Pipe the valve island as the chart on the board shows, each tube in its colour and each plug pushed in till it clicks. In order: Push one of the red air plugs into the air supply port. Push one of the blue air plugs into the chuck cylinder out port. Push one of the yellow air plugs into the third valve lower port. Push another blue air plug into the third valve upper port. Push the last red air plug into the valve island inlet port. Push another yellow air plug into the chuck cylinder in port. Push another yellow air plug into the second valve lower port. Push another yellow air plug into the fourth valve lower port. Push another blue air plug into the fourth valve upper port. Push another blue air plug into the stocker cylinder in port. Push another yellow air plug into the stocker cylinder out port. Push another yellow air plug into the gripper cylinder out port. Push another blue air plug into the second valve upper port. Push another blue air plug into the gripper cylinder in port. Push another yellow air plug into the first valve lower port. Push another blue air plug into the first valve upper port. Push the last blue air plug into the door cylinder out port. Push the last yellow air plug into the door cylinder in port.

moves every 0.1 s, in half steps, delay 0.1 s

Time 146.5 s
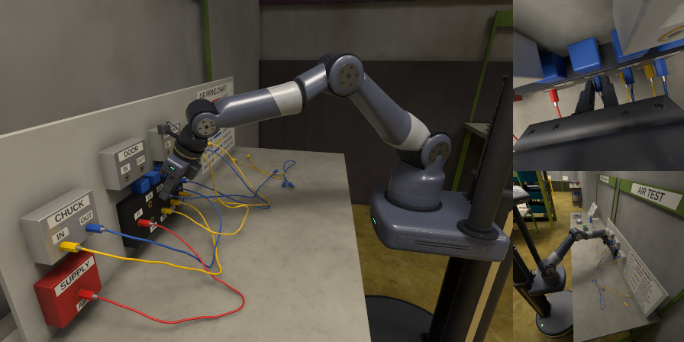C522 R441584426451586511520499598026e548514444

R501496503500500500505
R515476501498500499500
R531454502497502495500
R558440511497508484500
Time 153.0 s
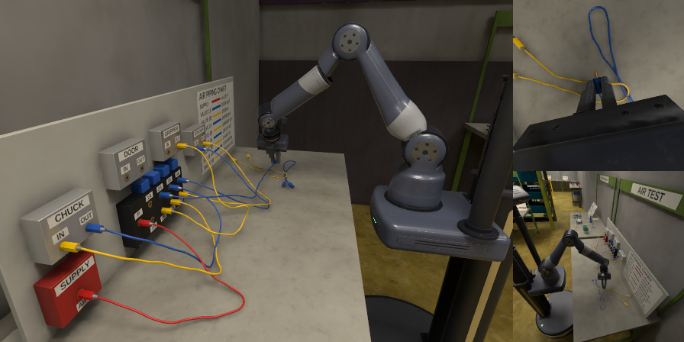C522 R517601538516587547595499470013e566495488

R492482485500492500500
R482460465500484500500
R471440442500474500500
R461432428500466500500
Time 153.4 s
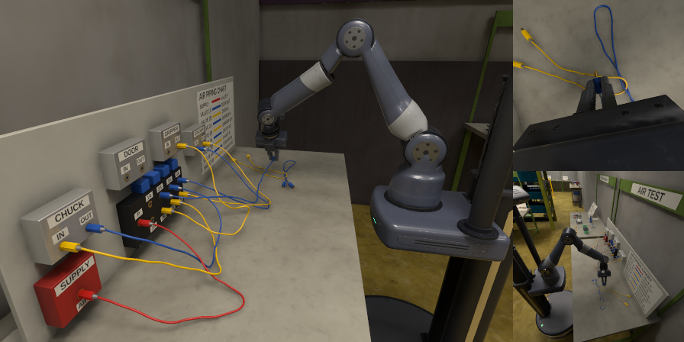C522 R512592529509587549599499484013e570491483

R454430417500460500500
R450434414500458500500
R449438412499458502500
R450444410499458502500
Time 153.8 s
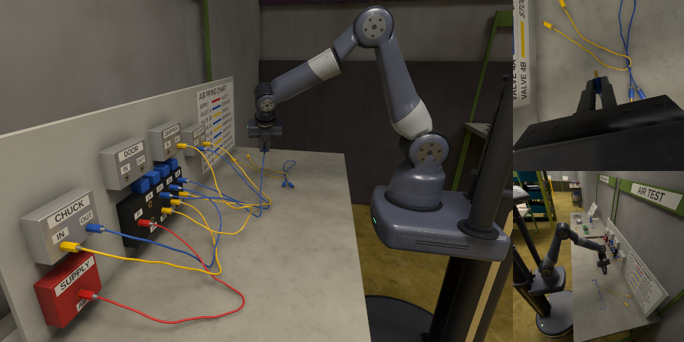C522 R501578510493586550599500515013e576486473

R449448407500456500500
R449452407500456500500
R449452407498456499500
R449452407497456501500
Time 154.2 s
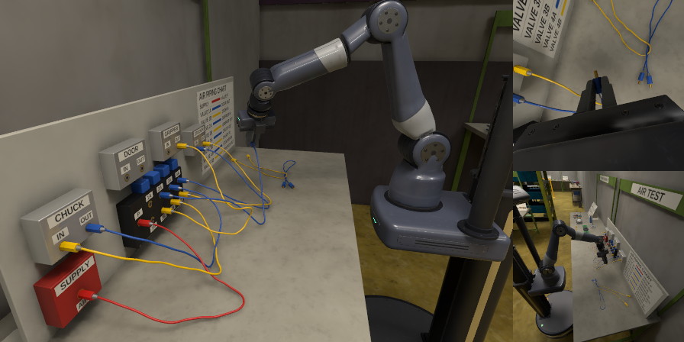C522 R491569492479586546590499543013e579484466

R447450407499456502500
R449450405499456502500
R449454407500456500500
R447454407498454499500
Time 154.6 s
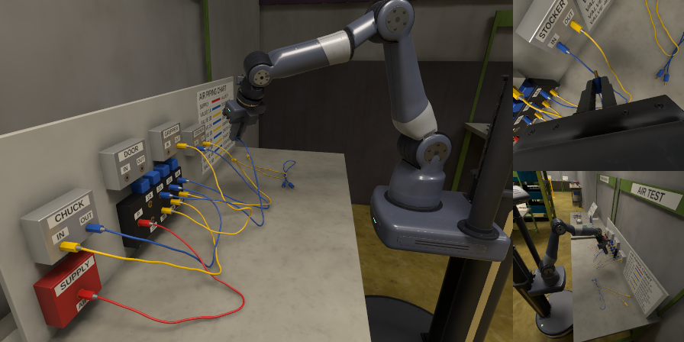C522 R478557468464586535568499573013e579484461

R445456404498454499500
R447462405499454502500
R446478402499452502500
R444494401499452502500
